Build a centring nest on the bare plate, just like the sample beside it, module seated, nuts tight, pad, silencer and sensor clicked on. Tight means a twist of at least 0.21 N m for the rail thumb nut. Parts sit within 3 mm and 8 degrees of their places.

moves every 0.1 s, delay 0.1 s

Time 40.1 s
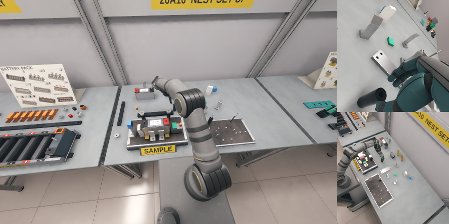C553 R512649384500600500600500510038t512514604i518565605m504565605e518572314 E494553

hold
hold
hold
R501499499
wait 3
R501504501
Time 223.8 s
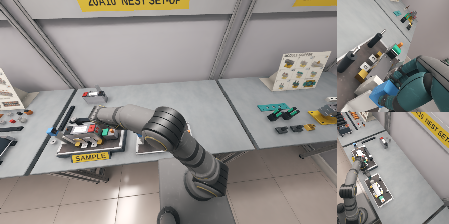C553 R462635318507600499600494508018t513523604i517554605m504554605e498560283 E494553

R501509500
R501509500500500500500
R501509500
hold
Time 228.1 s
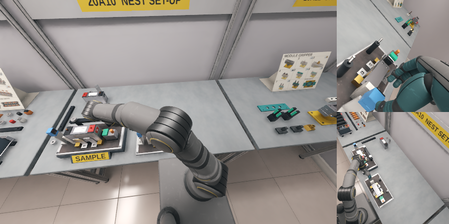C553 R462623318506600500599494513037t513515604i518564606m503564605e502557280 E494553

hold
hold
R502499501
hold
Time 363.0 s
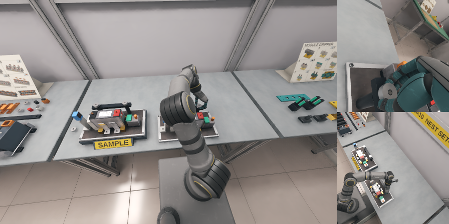C553 R548629359499600501570502428021t511519604i518553605m504553605e508565302 E494553

R499500499500522500500t505527490i499482492m500491496
R499500499500520500500t505529489i500481492
hold
Ri497481492
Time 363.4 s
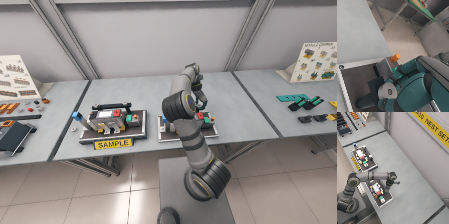C553 R547629359499600501552501415020t511520604i521552605m503552605e509568306 E494553

hold
hold
R500500499500508501500t507529489
R500500499500515501500
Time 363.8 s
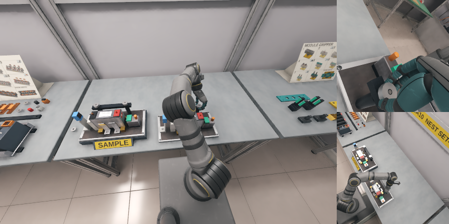C553 R547629359499600501550501413020t511520604i520553605m503552605e509568306 E494553

R500500499500516500500
R500500499499512500500
R500500499500507500500
hold
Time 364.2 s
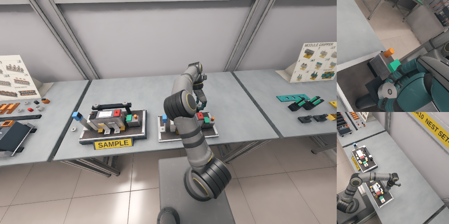C553 R547629359499600501536501407020t512520604i520553605m503551605e510570309 E494553

hold
Rt506529489i497480491m501493497
hold
hold
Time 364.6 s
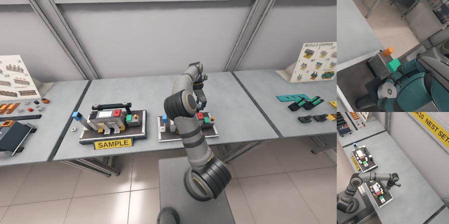C553 R547629359499600501535502406020t513519604i518553605m503551605e510570309 E494553

R501500500499508500500e506502504
R501500500499515500500
R501500500499516501500
R501500499500512501500
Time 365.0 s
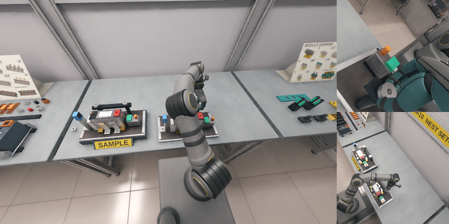C553 R547629359499600501524501403020t514519604i518553605m503551605e512571311 E494553

hold
R501500499500503500500
hold
hold
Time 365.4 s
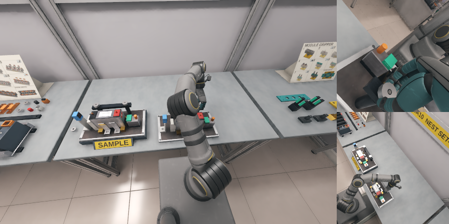C553 R547629359499600501518501402020t514519604i518553605m503551605e513571311 E494553

R501500499500508500500
R500500499500515500500
R500500499500516500500
R500500499500512500500
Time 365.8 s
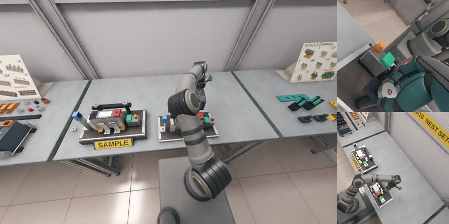C553 R547629359499600501507501400020t513519604i518553605m503551605e514572312 E494553

hold
Rt504530489m500494498
hold
hold
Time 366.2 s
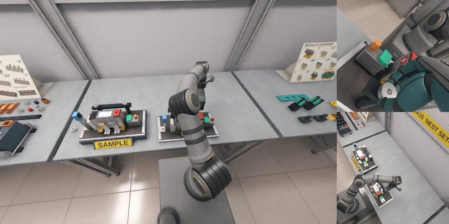C553 R547629359499600501501501400020t513519604i518553605m503551605e514572313 E494553

R500500499499508501500
R500500499499515501500
R500500499499516501500
R500500499500512500500
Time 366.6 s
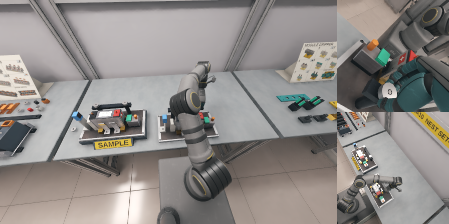C553 R547629359499600501489501401020t512519604i518553605m503551605e515573314 E494553

R500500499500507500500
hold
hold
hold
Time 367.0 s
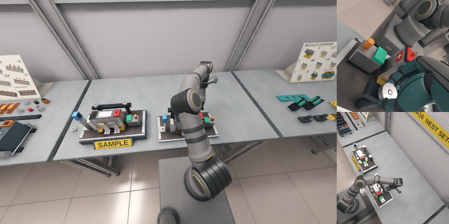C553 R547629359499600501484501401020t511519604i518553605m503552605e516573314 E494553

R499500499500505500500e504497500
R499500499500509500500
R499500499500509500500
hold
hold
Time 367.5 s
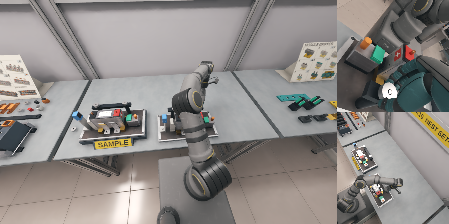C553 R547629359499600501476501403020t511519604i518553605m503552605e517573314 E494553

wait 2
Rt504516496i499490497m501497499
Rt499500500i500499500m500499500
Rt500499500i500501500m500501500
Rt500499500i500502500m500502500
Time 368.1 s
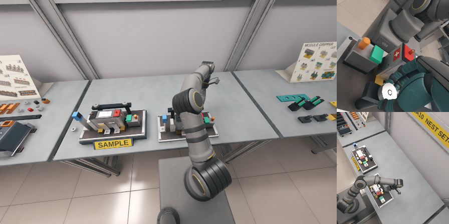C553 R547629359499600501475501403023t511517605i518553605m503552605e517573315 E494553

Rt500499500i500502500m500503500
Rt500499500i500503500m500503500
Rt501494500i500509500m500510500
Rt502491500i500512500m500513500
Rt502494500
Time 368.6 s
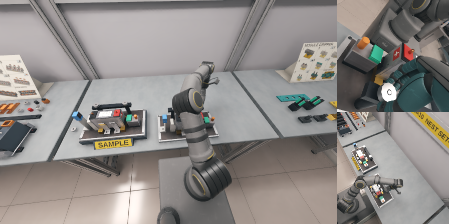C553 R546629359499600501475501403034t511513605i518560605m503559605e517573315 E494553

Rt501499500
Rt500502500
hold
hold
Rt500501500
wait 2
Rt500501500i500499500m501499500
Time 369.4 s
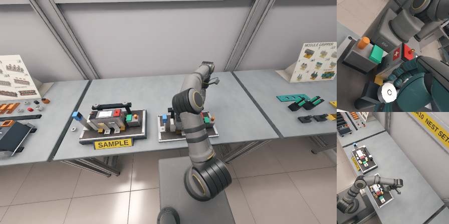C553 R546629359499600501475501403043t513511605i518567605m503567605e517573315 E494553

hold
R502499500500496500500
R504499499500488500500
R505500499500476500500
R504500499500463500500
R502500500500453500500e484490484
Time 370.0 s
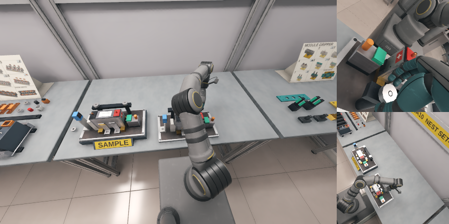C553 R548629358499600501491501400042t513512605i518566605m504567605e515572313 E494553

R501499501501448499500
R500499501501446499500
R500499501501445499500e484478468
R500499501500445499500
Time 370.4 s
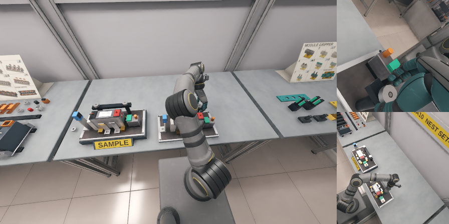C553 R548629358498600501547502412042t513512605i518566605m504567605e509567305 E494553

R500500501500445499500e495472461
R500500501500454499500
R499500501500471499500
hold
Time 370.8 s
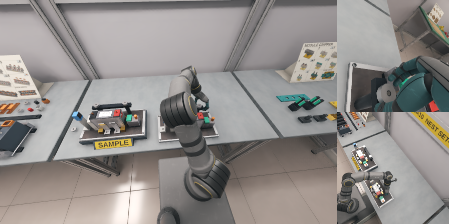C553 R548629359498600501588502452042t513512605i518566605m504566605e508560295 E494553

hold
R501500500501499500500
hold
hold
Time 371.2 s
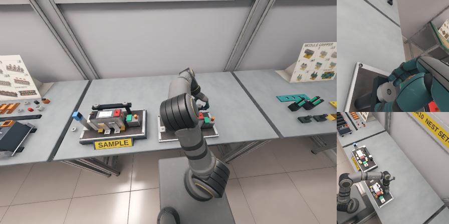C553 R548629359499600501591501458042t513512605i518566605m504566605e508559293 E494553

hold
Rt500503500i500497500m500497500
Rt500505500i500495500m500495500
Ri500495500m500495500
Rt500505500i500495500m500495500
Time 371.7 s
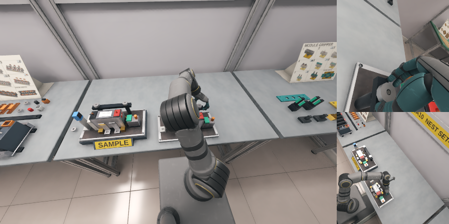C553 R548629359499600501591502458036t513514605i518563605m504563605e508559293 E494553

Rt500499500i500495500m500495500
Ri500495500m500495500
Ri500494500m500495500
Ri500494500m500495500
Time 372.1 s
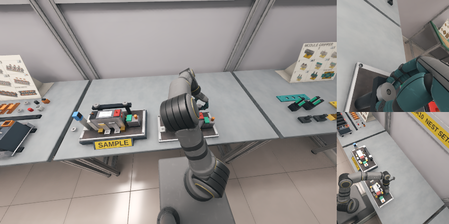C553 R548629359499600501591501458031t512514605i518557605m504557605e508559293 E494553

Ri500494500m499495500
Ri500494500m499495500
Ri500499500m500495500
Rm500494500
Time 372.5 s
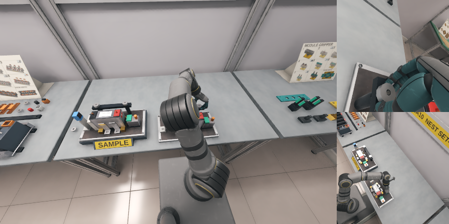C553 R548629359499600501591501458026t512513605i518553606m503551605e508559293 E494553

Rm500497500
Rt501514498i499489497m500496498
Rt502525494i499482494m501493496
Rt503532489i498478490m501490494
R500500501500501500500t504530490
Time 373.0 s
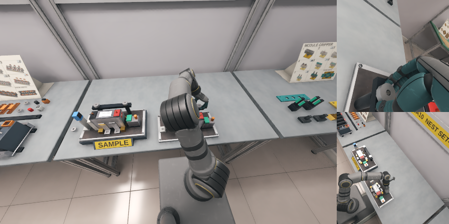C553 R548629359499600501591501458021t512516604i519551606m504549605e508559293 E494553

R500500501500508500500t504531490i496478491m500489495
R500500501500515501500
R500500501499520501500t505530490i495479491
R500500500499521501500
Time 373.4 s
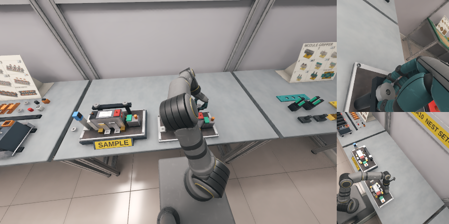C553 R548629359499600501586502449019t510517604i522550606m503548605e507561296 E494553

R500501500499521500500t508530489i495478489
R500501499500520500500e504509514
R499500498500520501500t512530489
R499500498500520501500
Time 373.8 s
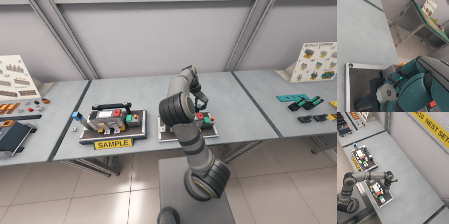C553 R548629358499600501572501431019t506518604i520550606m502548605e508564301 E494553

R499500498500515501500t515531489
hold
hold
Rt517531489i496478489
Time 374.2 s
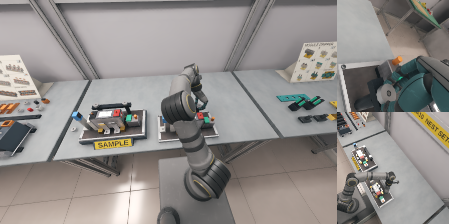C553 R548629358499600501562501421019t505518604i520549606m502548605e508566303 E494553

hold
Rt518532489i496477489
R499500499500505501500
R499500499500513501500
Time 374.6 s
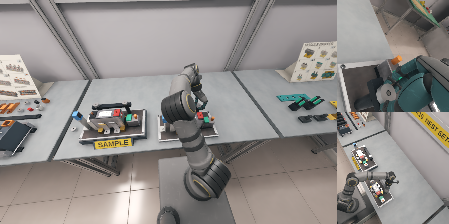C553 R548629358499600501561501421019t507517604i520550606m502548605e508566303 E494553

R500500499499517501500t517533488m501491496
R499500498499515500500
R498500498499510500500t510532488
hold
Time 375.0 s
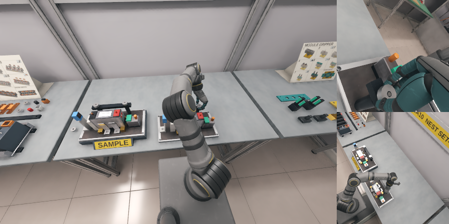C553 R548629358499600501549501413020t515517605i519549606m502548605e509568306 E494553

hold
hold
R499500499500509501500t507532489
R499500499500515501500
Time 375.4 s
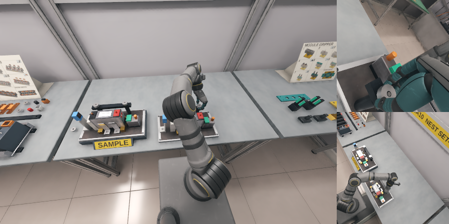C553 R547629358499600501546501411020t516516605i519549606m502548605e509568307 E494553

R499500498500517501500
R498500498500513500500
R498500498500508500500
Rt508532488i497478489m502490495
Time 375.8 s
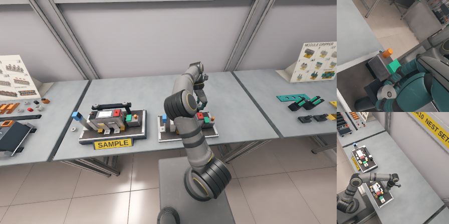C553 R547629358499600501532501405020t514516605i519549606m502548606e510570309 E494553

hold
hold
Rt504517496i498488495m501495498
Rt500501500i500499500m499500500
Rt500499500i500501500m499501500
